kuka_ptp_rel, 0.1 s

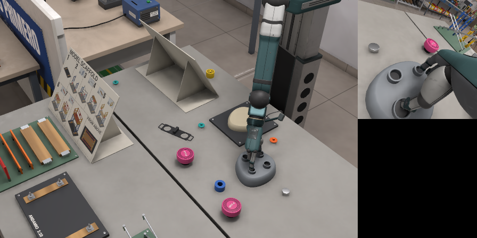R joints -47 93 57 -8 15, 495 502 56, -10 13 -99, 82 57 0, 46, tips 15 5 125, 15 87 125, 6 45 66. Torso joints 923. Base. Camera 1303 1375 1269, -36 -66 -66, -88 48 0

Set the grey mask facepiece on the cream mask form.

PTP_REL {A1 0.14, A2 -0.10, A3 0.93, A4 -1.55, A5 3.45}
GRIP(31.0)
